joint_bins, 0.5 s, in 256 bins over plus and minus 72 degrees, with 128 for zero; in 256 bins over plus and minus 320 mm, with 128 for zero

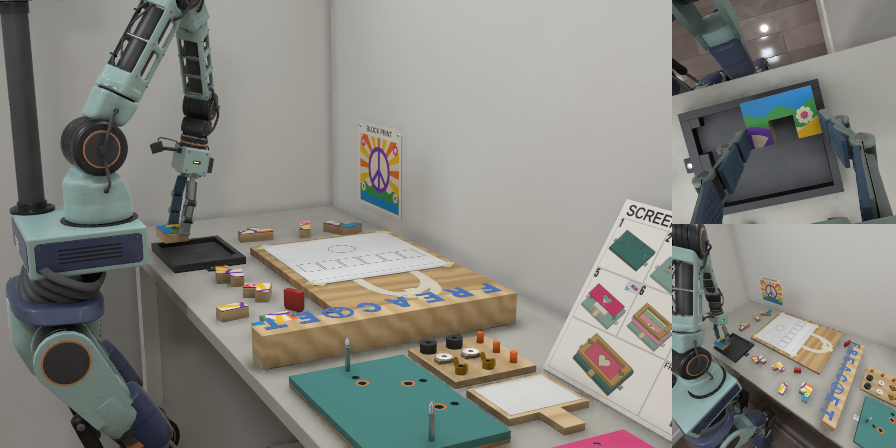R joints -5 28 40 126 -13 42 -126, 254 245 73, -23 0 -97, -1 100 0, 82. Torso joints 353. Base. Camera -283 -1800 586, 41 88 -24, 91 -42 -1

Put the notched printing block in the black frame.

127 130 127 128 126 126 129 137 128 128 128 128
